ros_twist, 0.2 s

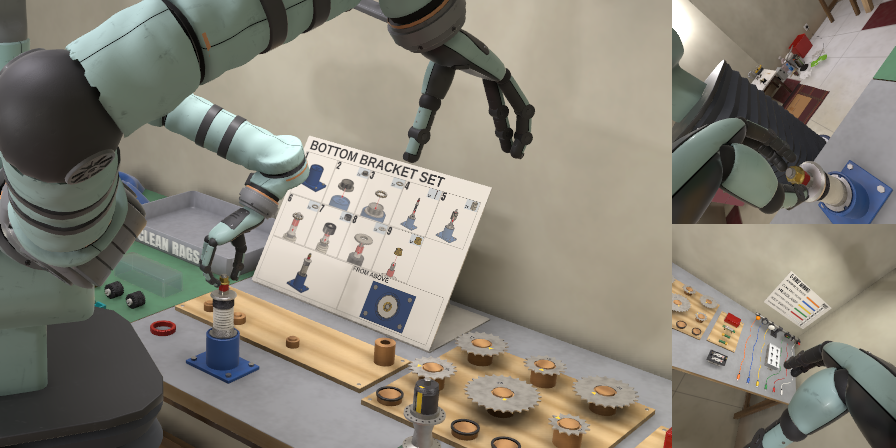R 331 -430 588, 0 0 -100, 100 0 0, 81, tips 13 -10 103, 18 89 104, 3 90 105. L 368 308 160, 0 0 -100, 97 25 0, 24, tips 13 -21 105, 20 -58 105, 6 -58 105. Base. Camera -165 -1240 858, 40 85 -35, 91 -41 5

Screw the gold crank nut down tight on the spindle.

right_twist: {linear: {x: 0.000, y: 0.000, z: 0.000}, angular: {x: 0.00, y: 0.00, z: 0.00}}
right_gripper: {position: 0.081}
right_thumb: {thumb_x: 0.000, thumb_y: 0.000, thumb_z: 0.000}
right_index: {index_x: 0.000, index_y: 0.000, index_z: 0.000}
right_middle: {middle_x: 0.000, middle_y: 0.000, middle_z: 0.000}
left_twist: {linear: {x: -0.002, y: 0.000, z: 0.003}, angular: {x: 0.00, y: 0.00, z: 0.00}}
left_gripper: {position: 0.024}
left_thumb: {thumb_x: 0.000, thumb_y: 0.000, thumb_z: 0.000}
left_index: {index_x: 0.000, index_y: 0.000, index_z: 0.000}
left_middle: {middle_x: 0.000, middle_y: 0.000, middle_z: 0.000}
cmd_vel: {linear: {x: 0.000, y: 0.000}, angular: {z: 0.00}}
